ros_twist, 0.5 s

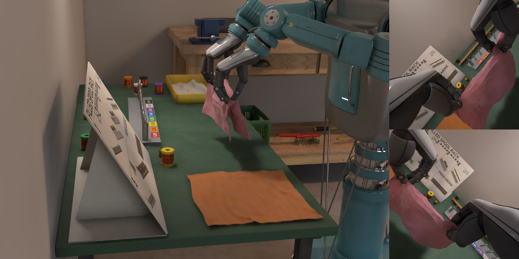R 568 67 183, 0 0 -100, 99 10 0, 2, tips 16 39 122, 21 54 124, 4 58 124. L 573 232 183, 0 1 -100, -98 17 0, 0, tips 17 -39 123, 21 -54 125, 4 -55 125. Base. Camera 885 1420 535, -17 -92 -34, -98 17 3

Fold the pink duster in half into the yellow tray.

right_twist: {linear: {x: 0.000, y: 0.000, z: 0.013}, angular: {x: 0.01, y: -0.01, z: 0.00}}
right_gripper: {position: 0.000}
right_thumb: {thumb_x: 0.000, thumb_y: 0.000, thumb_z: 0.000}
right_index: {index_x: 0.000, index_y: 0.000, index_z: 0.000}
right_middle: {middle_x: 0.000, middle_y: 0.000, middle_z: 0.000}
left_twist: {linear: {x: 0.000, y: 0.000, z: 0.013}, angular: {x: -0.01, y: -0.01, z: 0.00}}
left_gripper: {position: 0.000}
left_thumb: {thumb_x: 0.000, thumb_y: 0.000, thumb_z: 0.000}
left_index: {index_x: 0.000, index_y: 0.000, index_z: 0.000}
left_middle: {middle_x: 0.000, middle_y: 0.000, middle_z: 0.000}
cmd_vel: {linear: {x: 0.000, y: 0.000}, angular: {z: 0.000}}
